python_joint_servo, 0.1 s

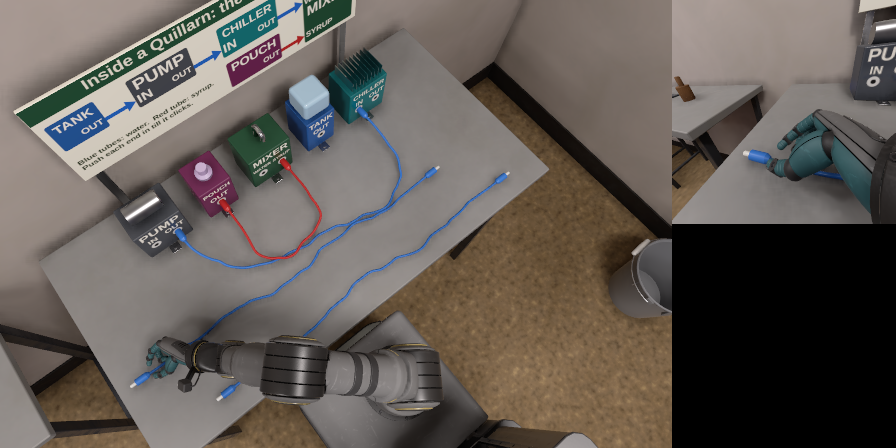R joints -53 40 -9 120 -2 -40 72, 405 390 28, 2 79 -62, 100 -2 0, 9, tips 13 24 104, 13 55 105, 5 37 62. Torso joints 513. Base. Camera 110 151 1139, 27 -23 -94, -62 -79 2
arm.servo_j([-0.929, 0.703, -0.150, 2.087, -0.035, -0.697, 1.255])
arm.gripper.move(0.009)
arm.move_thumb(0.013, 0.024, 0.104)
arm.move_index(0.013, 0.055, 0.105)
arm.move_middle(0.005, 0.037, 0.062)
torso.move(0.513)
base.move(0.000, 0.000, 0.000)

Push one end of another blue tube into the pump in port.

arm.servo_j([-0.940, 0.775, -0.141, 2.030, -0.002, -0.712, 1.243])
arm.move_index(0.012, 0.055, 0.105)
arm.move_middle(0.004, 0.037, 0.063)
